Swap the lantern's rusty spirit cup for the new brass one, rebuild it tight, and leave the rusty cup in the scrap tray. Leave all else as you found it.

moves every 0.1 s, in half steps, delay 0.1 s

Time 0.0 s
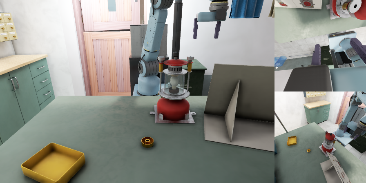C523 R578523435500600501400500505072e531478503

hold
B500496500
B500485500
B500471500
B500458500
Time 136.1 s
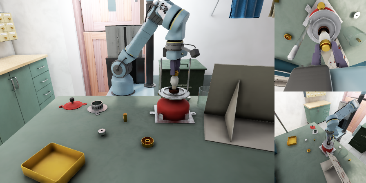C523 R535555421500600500554500584027e528496503

R513498498498380500500
R512498502498382502500
R511498504498384502500e470488495
R511498508498384500500e472488495
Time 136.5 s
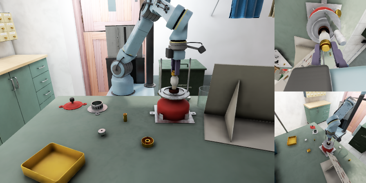C523 R538555421500600500469500595027e519491500

R510498510498382500500e470486497
R508498512498384500500
R506498513498386500500
R502498513498388500500
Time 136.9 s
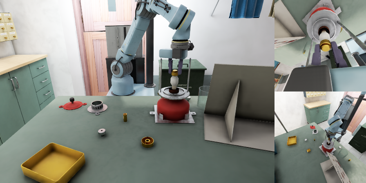C523 R540555423500600500407500536027e513489498

R500498514498390500500
R498498514498388500500
R496498511498392500500
R494498511500396500500
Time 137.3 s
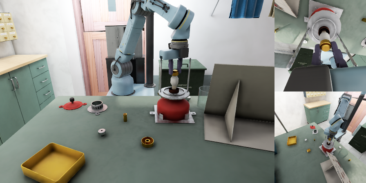C523 R540555425500600500411500454027e506486498

R492498509500396502500
R490496508498394502500e481492503
R489496504498396500500e483494503
R489496504498398500500
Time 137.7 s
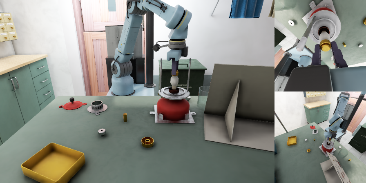C523 R538555427500600501471500404027e501484498

R490496500498398500500
R490496498498398500500
R491496496498398500500
R493496495498398500500
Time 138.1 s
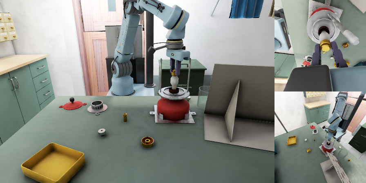C523 R535555427500600501546501411027e497484497

R493496495498400500500
R495496493498412500500
R497496495498426500500
R500496498498460500500
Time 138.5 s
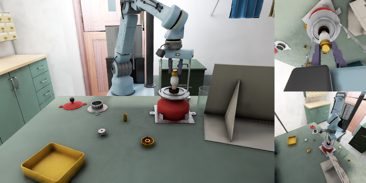C523 R534555425499600500593501463027e493484494

R502496502500488498500
hold
hold
R501496508500532498510
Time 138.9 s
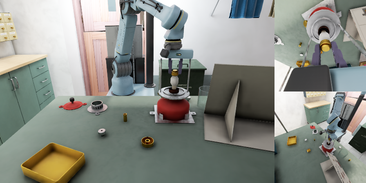C523 R534555425500600500597500474027e493484494

R502496513500566498509
R504498513500586498500
R504502511502598498500e517496517
R508500512502602498500
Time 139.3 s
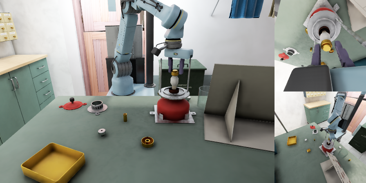C523 R534555427500600500572500431036e493483496

R515500509500602500500
R514502502500602500500
R514500500500602500500
R514500499500602500500
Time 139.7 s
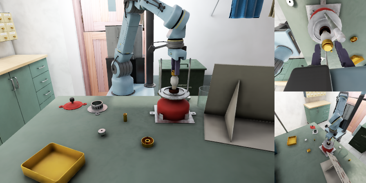C523 R537555428500600500502500400036e498483498

R515500495500602498500
R514500492502606498500e528510501
R512500490502606500500e533512500
R512502488502606500500e531512499
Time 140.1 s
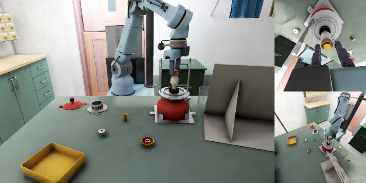C523 R540555427500600500430500429036e502484499

R507502485500606500500
R503500484500610500500
R501500484502612498500
R497500481502614498500
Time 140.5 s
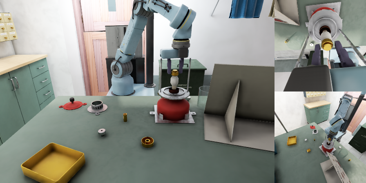C523 R541555424500600500400500503036e509487498

R493500484502614500500e532514502
R490500486500616500500e534514504
R488500488500618500500e532514506
R483502491502616500500e530514505
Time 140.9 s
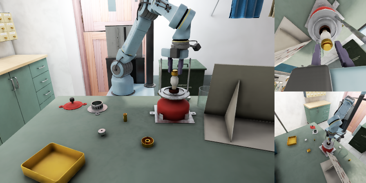C523 R540555421500600500439500579036e515490498

R483502495502616498500e529514507
R482502499500618498500e532514512
R483500503500614500500
R486500508502616500500
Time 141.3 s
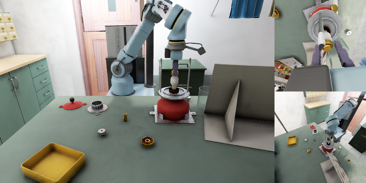C523 R536555420500600500523500597036e522493500

R488502510502606500500
R494502511500590500481
R501500506500538500500
R504500499500474500500
